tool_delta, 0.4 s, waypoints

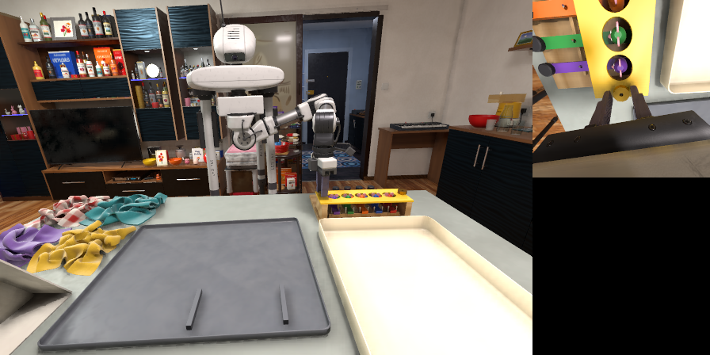R 175 311 746, 0 100 0, 14 0 -99, 33. Base. Camera 411, -1 33 95, 100 4 0

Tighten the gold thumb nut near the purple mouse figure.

R500500500500500406467
